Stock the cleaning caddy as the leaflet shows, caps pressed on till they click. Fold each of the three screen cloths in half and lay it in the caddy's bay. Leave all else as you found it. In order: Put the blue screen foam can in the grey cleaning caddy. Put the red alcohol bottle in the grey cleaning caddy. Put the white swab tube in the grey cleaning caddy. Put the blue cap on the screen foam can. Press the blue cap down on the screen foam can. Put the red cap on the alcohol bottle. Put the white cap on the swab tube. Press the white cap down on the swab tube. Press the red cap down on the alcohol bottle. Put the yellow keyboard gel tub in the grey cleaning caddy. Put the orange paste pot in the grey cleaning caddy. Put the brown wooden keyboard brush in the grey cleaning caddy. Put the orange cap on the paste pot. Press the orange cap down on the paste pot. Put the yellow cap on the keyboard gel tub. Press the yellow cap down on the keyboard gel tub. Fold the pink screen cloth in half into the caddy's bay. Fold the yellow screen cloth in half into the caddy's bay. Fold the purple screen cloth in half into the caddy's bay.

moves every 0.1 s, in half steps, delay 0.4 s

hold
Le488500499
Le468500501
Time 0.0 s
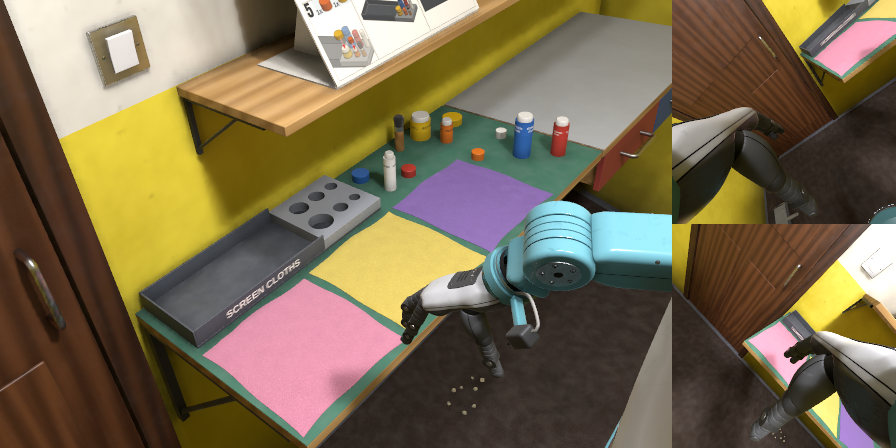C537 R523651382500600500417500556096t515488623i521606624m504606625e612595349 L483661306500600500582500443096t515512623i521394624m504394625e503618219

Le458500503
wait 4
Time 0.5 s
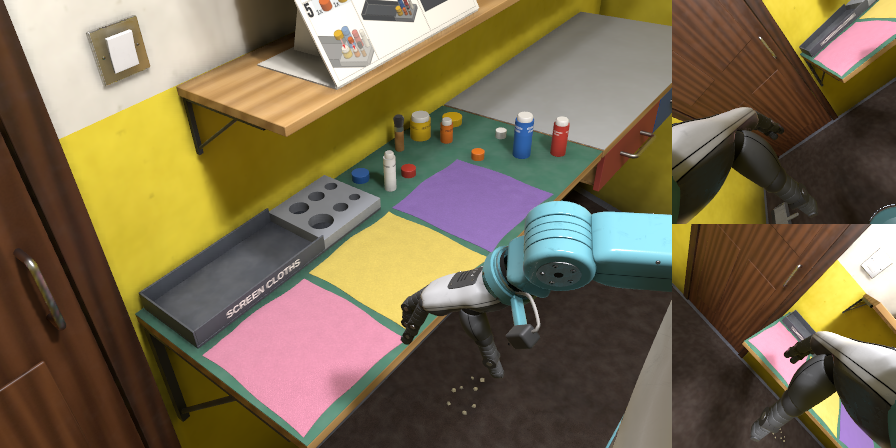C537 R523651382500600500417500556096t515488623i521606624m504606625e612596349 L483661306500600500582500443096t515512623i521394624m504394625e500618219

B502496500
B504491499
B507484498
B509478497
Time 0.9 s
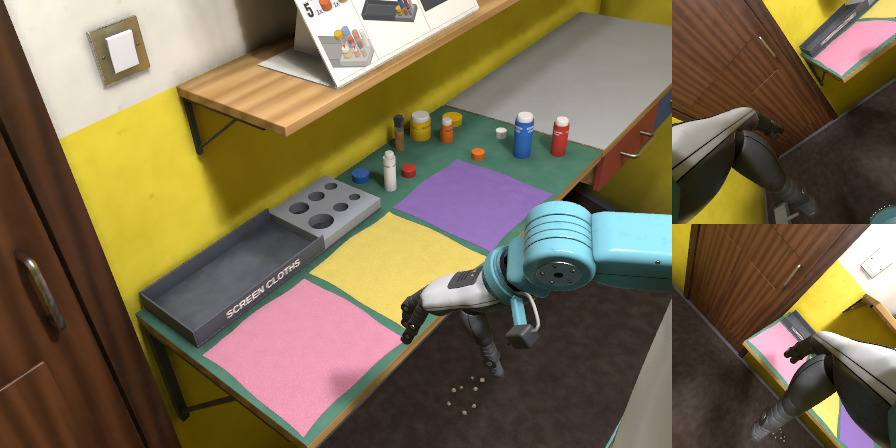C537 R523651382500600500417500556096t515488623i521606624m504606625e612596349 L483661306500600500582500443096t515512623i521394624m504394625e497618219

B512471497
B514466496
B517461495
B519456495
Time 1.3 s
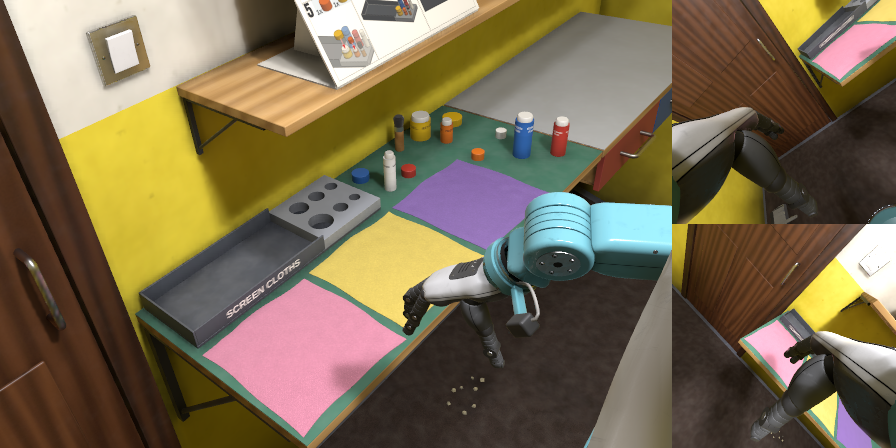C537 R524651387500600500418500557096t515488623i521606624m504606625e613596353 L484661312500600500582500443096t515512623i521394624m504394625e497618223

B520452495
B522448494
B524444493
B525440493
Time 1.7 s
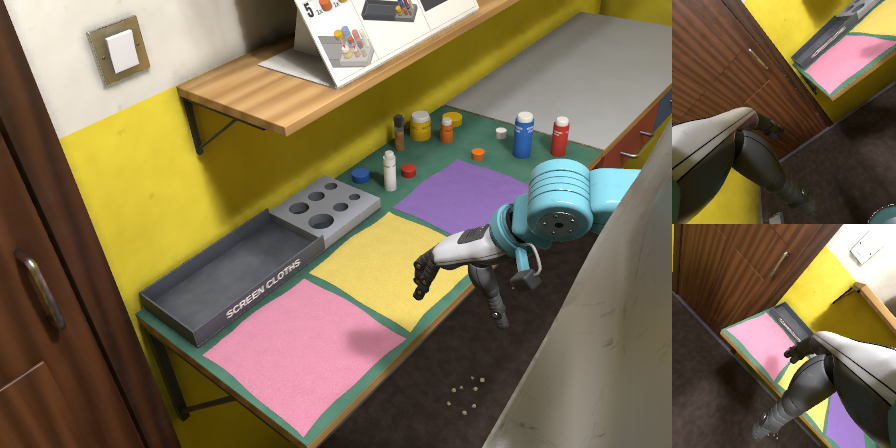C537 R529651404500600500418500558096t515488623i521606624m504606625e618596367 L488661329500600500581500442096t515512623i521394624m504394625e500618239

B526438493
B526436493
B527435492
B528435492
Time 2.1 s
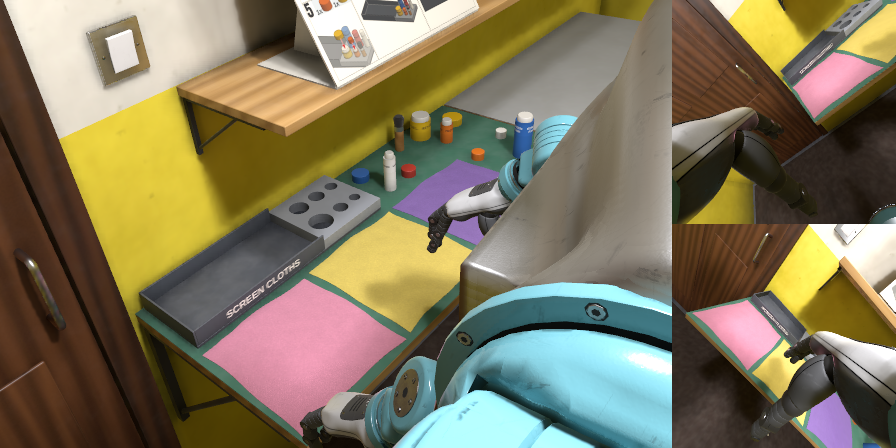C537 R537651429500600500420500559096t515488623i521606624m504606625e625596390 L495661355500600500580500440096t515512623i521394624m504394625e504618264

B528435492
B527434493
B527435493
B526437493
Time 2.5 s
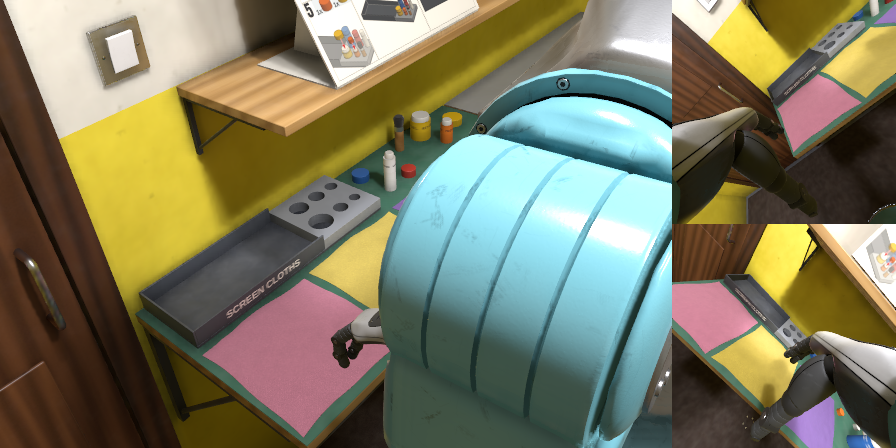C537 R547651459500600500421500561096t515488623i521606624m504606625e634596418 L503661387500600500579500439096t515512623i521394624m504394625e511618295

B525440493
B524443493
B523446493
B521450494
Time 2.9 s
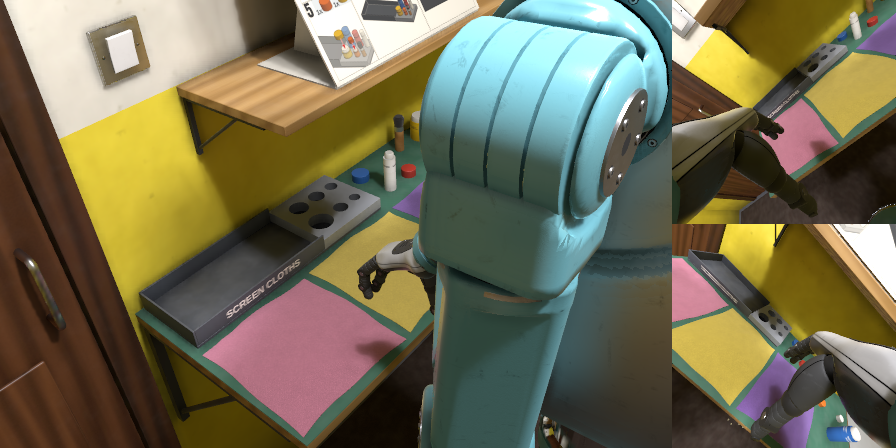C537 R558651490500600500422500563096t515488623i521606624m504606625e644596446 L513661418500600500578500437096t515512623i521394624m504394625e518618326

B519454495
B518459495
B516464496
B513470496
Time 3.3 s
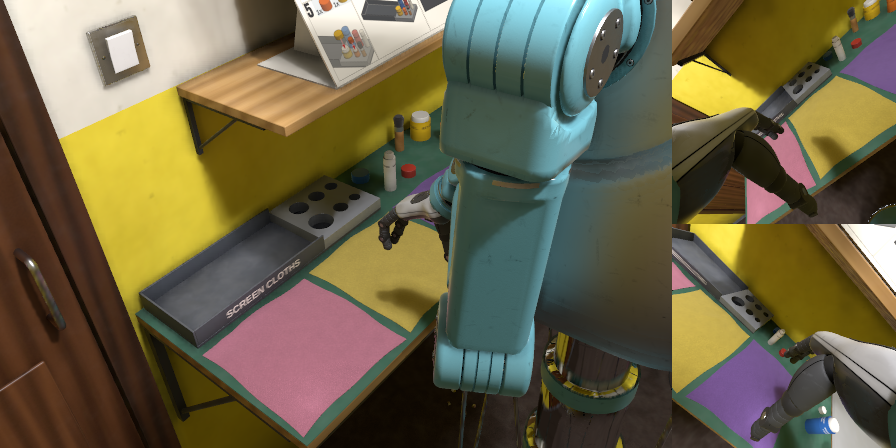C537 R569651516500600500424500565096t515488623i521606624m504606625e653596471 L521662445500600500576500435096t515512623i521394624m504394625e525618354

B510475497
B508481498
B505488499
B502494499
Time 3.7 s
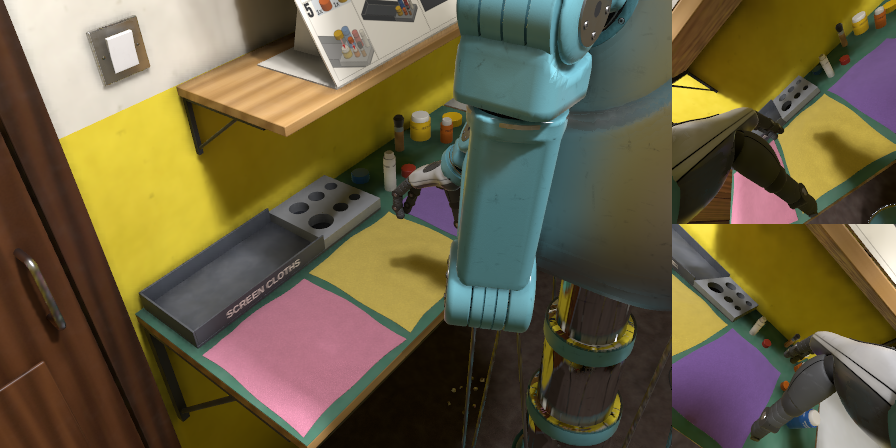C537 R576651534500600500425500566096t515488623i521606624m504606625e661596489 L528662464500600500575500434096t515512623i521394624m504394625e531618374

hold
hold
hold
hold
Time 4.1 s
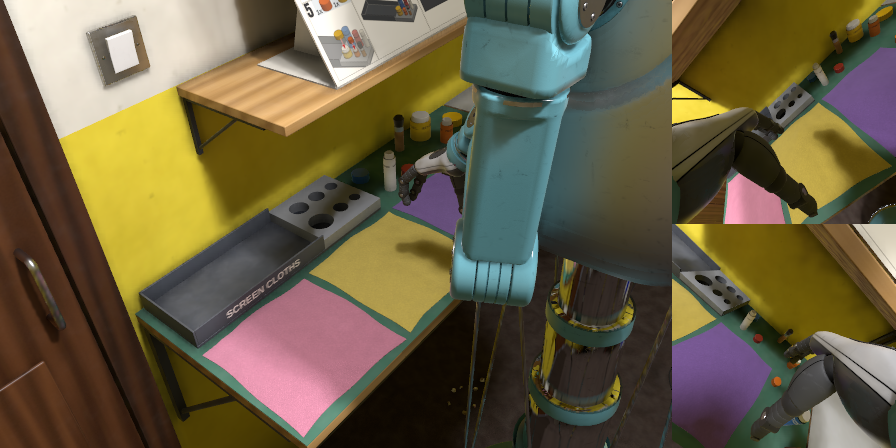C537 R579651542500600500425500566096t515488623i521606624m504606625e664596498 L531662472500600500575500434096t515512623i521394624m504394625e533618383

L498500500
R504502504498502502500 L492502497502502500500
R509504509498506504500t500502501i500498501m500498500 L481504494502506502500
R514508519497512508500t500504501i500497501 L465506490504510504500
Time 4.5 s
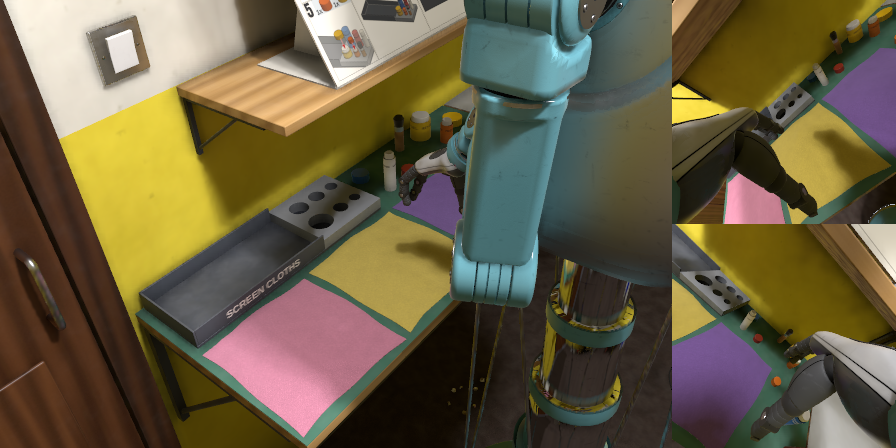C537 R579651542500600500425500566096t515488623i521606624m504606625e664596498 L531661472500600500575500434096t515512623i521394624m504394625e533618383

R519512524495518513500t500502501i500498501 L448508488506514503500
R524516532494522517500t500502501i500498501m500497500 L434512481508518503500
R528518535494524519500t500503500i500497500 L425514480511522505500
R530520537494526519500t500504501i500499500m500499500 L421514478511522507500
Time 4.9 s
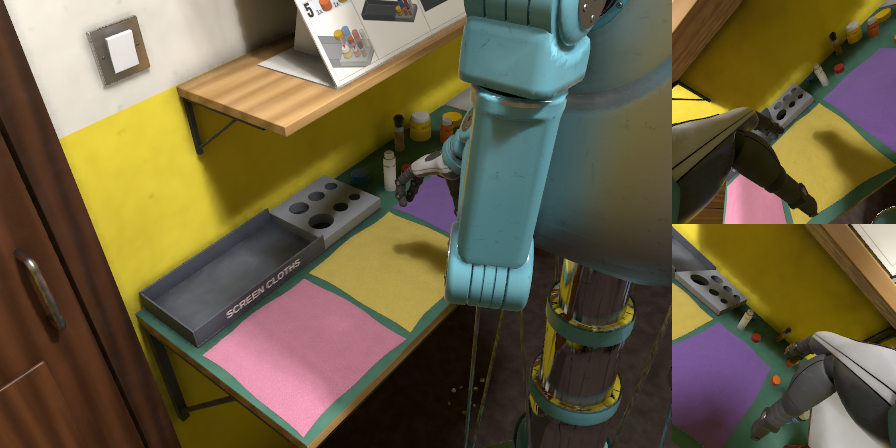C537 R580652543498600499427499568096t515489623i521605625m504605625e665595497 L528662471499600501573501432096t515512623i521394624m504394625e532618382

R532520537494526519500t500512502i500494501m500497500 L419514479511522507500
R532520539494526519500t500502500i500497500m500495500 L421514476511522505500e429466455
R530520539494526519500t500506501i500495501m500497500 L421516478511522505500e429462461
R530520537492526519500t500497499i500501499m500498500 L421516478511522505500
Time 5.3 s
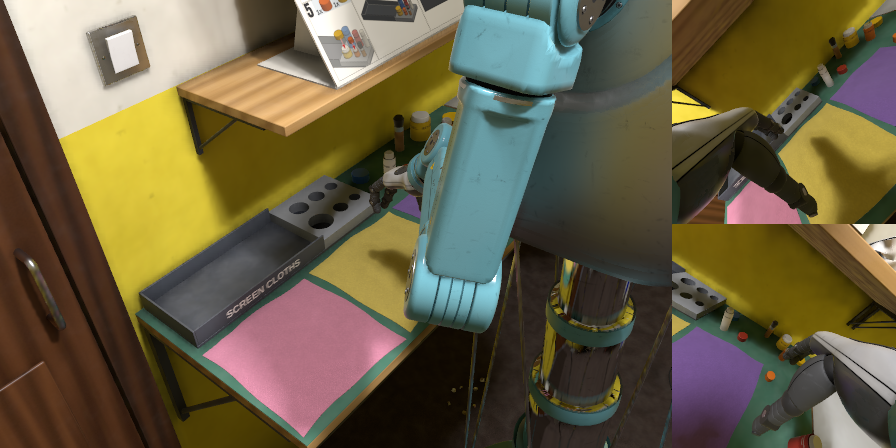C537 R585655550485599496439494579094t515493624i521601626m504603625e667596494 L514665468497600508563508422096t515512623i521394624m504394625e521616373

R530520537492526519500t500501499i500497499m500495500 L421514478511522505500
R530520537494526519500 L421514478511524505500
R530520539494526517500t500502500i500498500m500498500 L421514478511524505500
R530520537494526517500t500515501i500490501m500494500 L421514478513522505500
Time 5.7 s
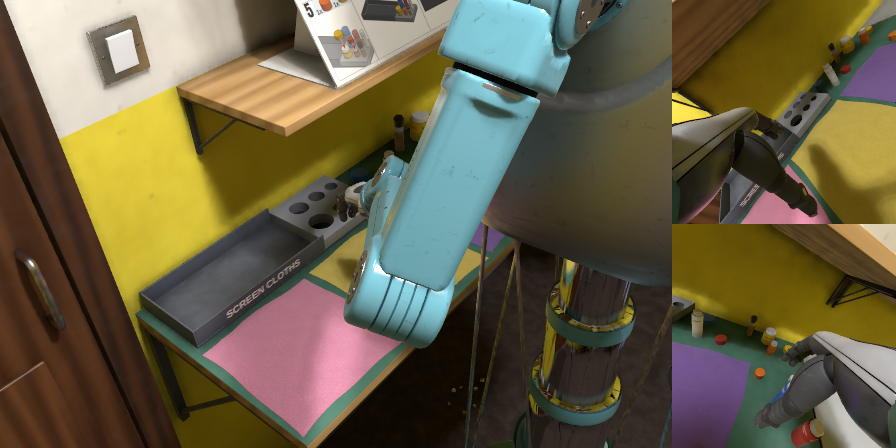C537 R591659558471596495457491590084t515499625i521597626m504599625e667597490 L497668464494599516549517414096t515512623i521394624m504394625e506609364

R530520537494526519500t500504500i500495500m500495500 L421514478513522505500
R530520537494526519500t500505500i500495500m500498500 L421514478511522505500
R530520535494524519500t500512499i500491500m500495500 L421514480511522505500
R526518531494522517500t500497499i500499500m500499500 L430512482509520505500
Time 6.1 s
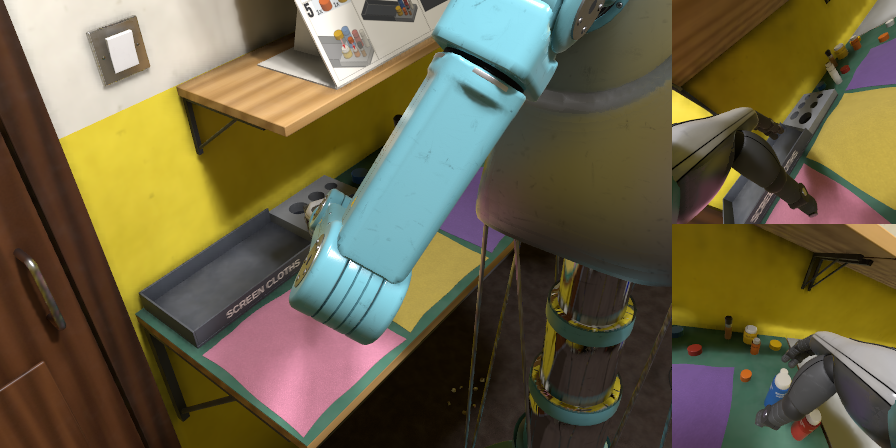C537 R597663566458591497475492597080t515500625i521594625m504595625e666598490 L480670459494597525533525409096t515512623i521394624m504394625e495601360

R523516528495520513500t500504500i500496500m500496500 L440510482508516503500
R516510520497514510500t500494500i500504500m500499500 L458508488506512501500
R511508513497510506500t500497500 L473506495504508502500
L488502497
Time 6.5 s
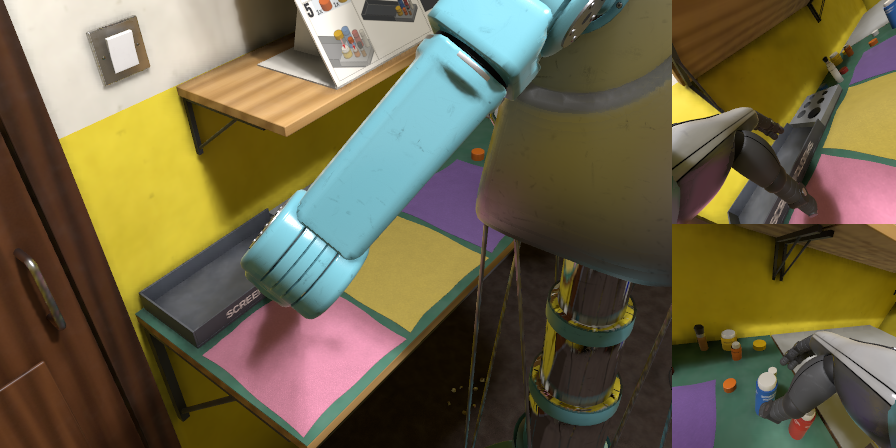C537 R603667573445584502494494600060t515512625i521584626m504589625e665598492 L464673455495594533517534407096t515512623i521394624m504394625e485593362

hold
hold
hold
hold
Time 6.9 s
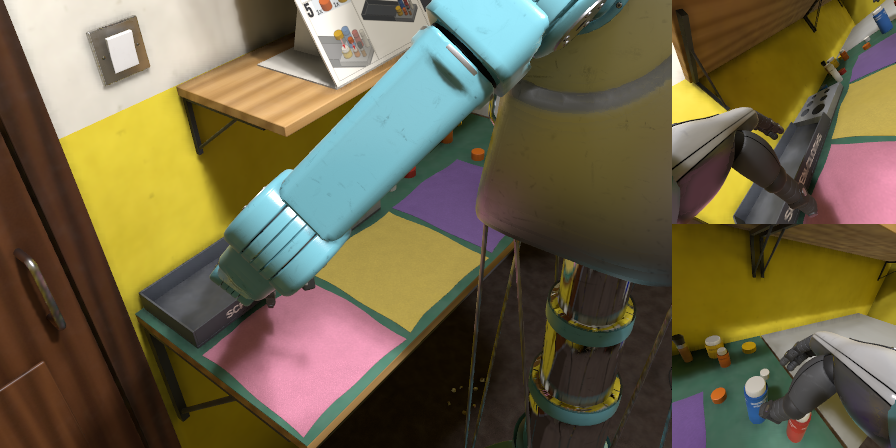C537 R606669577440580505504497600065t515507625i521586626m504588625e664598495 L455675453496593537509538408096t515512623i521394624m504394625e481590367

hold
hold
R498500498
hold
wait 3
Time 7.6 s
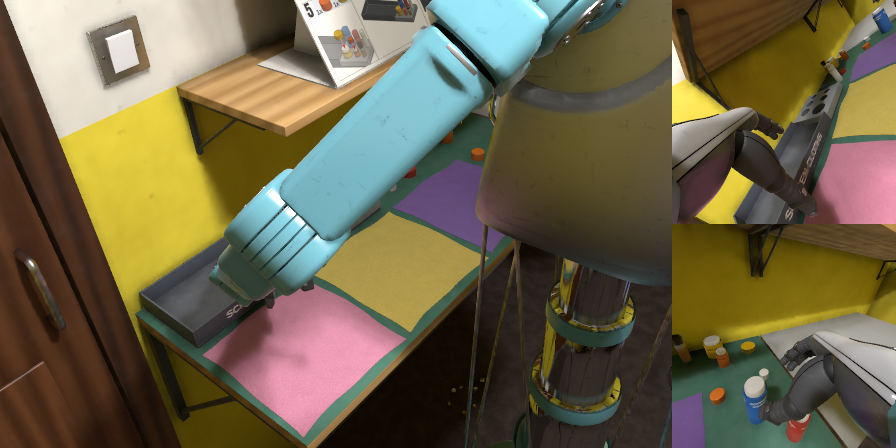C537 R606669577440580505504497600066t515506625i521587626m504588625e664598494 L455675453496593537509537408096t515512623i521394624m504394625e481590367

hold
Re504506498 Le497504494
Re506512495 L500498500
Re505516491 Le493506489
R500498500e505518489 Le493506489
Re505522489 Le491508487
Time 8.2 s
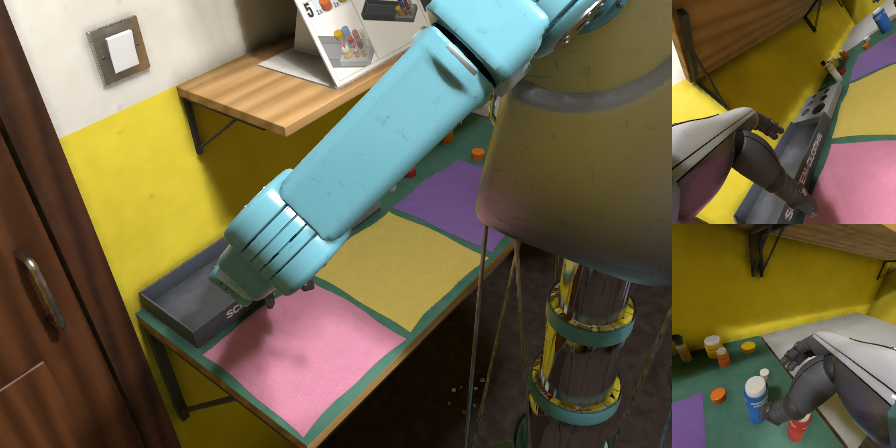C537 R606669577440580505504497600066t515506625i521587626m504588625e663598494 L455675453496593537509537408096t515512623i521394624m504394625e481590367

Re507526489 Le488508485
Re507528489 Le488510485
R500498500e507530489 Le488510485
Re509530491 Le486510483
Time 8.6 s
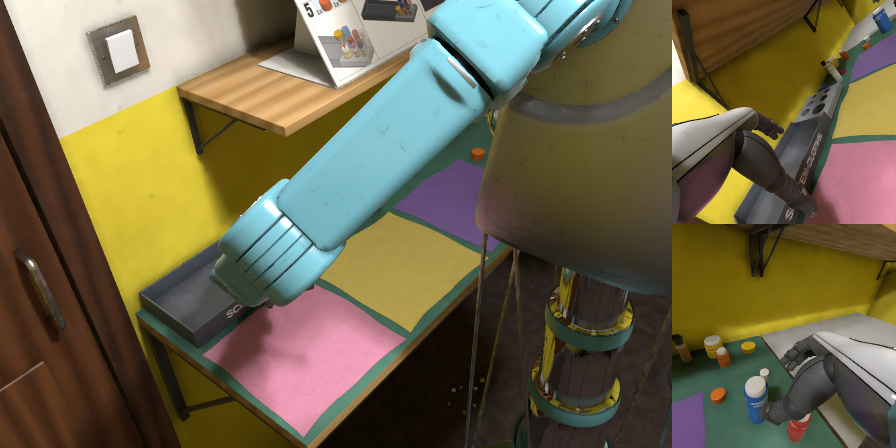C537 R606669577440580505504497600066t515506625i521587626m504588625e664601493 L456675453496593537510537408096t515512623i521394624m504394625e480592365

Re509532491 L500498500e486512483
Re509532493 L500498502500502500500e486512483
Re510532495 Le484510486
R500498502e510532495 Le484510486
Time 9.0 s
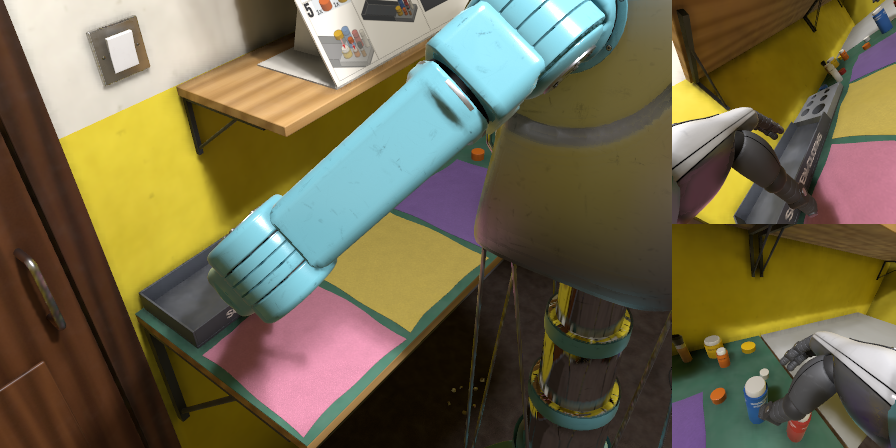C537 R606669577440580505504497600066t515506625i521587626m504588625e666607490 L455675453496593537510537408096t515512623i521394624m504394625e477594362

Re510532497 Le486510485
R500500500500500502500e510530497 Le487510487
Re510528499 Le487510487
Re510528499 Le487508489
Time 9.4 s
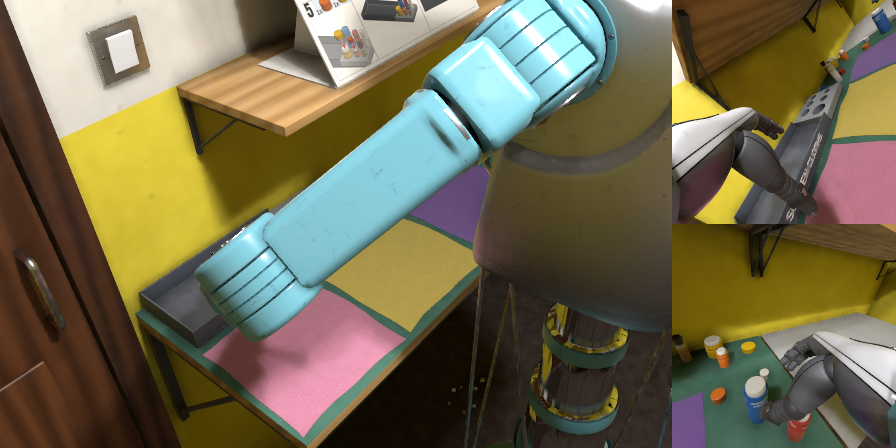C537 R606669577440580505504497600066t515506625i521587626m504588625e667614488 L455674453496593537509537408096t515512623i521394624m504394625e474596359

Re510528501 L500500500e487508489
Re508530501 Le487508489
Re508530501 Le489508491
Re508528501 Le489508493
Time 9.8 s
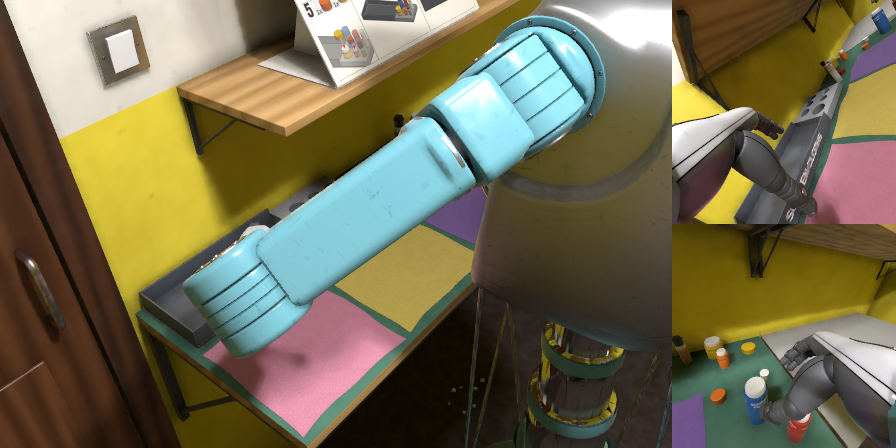C537 R606669577440580505504497600066t515506625i521587626m504588625e669620488 L455674453496593537509537408096t515512623i521394624m504394625e472598356

Re508526503 Le489506493
Re508526503 Le489508493
Re506526503 Le491508493
Re506526503 Le491506495
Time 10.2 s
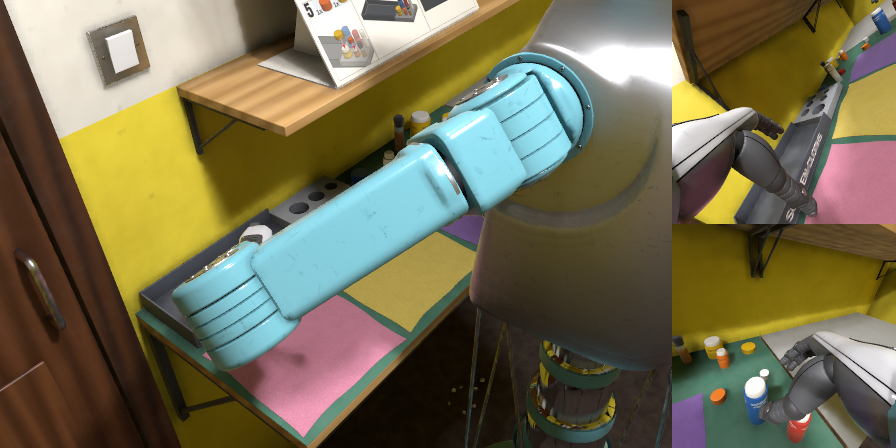C537 R606669577440580505504497600066t515506625i521587626m504588625e671627488 L455674453496593537509537408096t515512623i521394624m504394625e469600354

R500500500e507526505 Le491506495
Re507524505 L500502500e493506495
R500502500e504520504 Le496504496
Re502516504 Le496502498
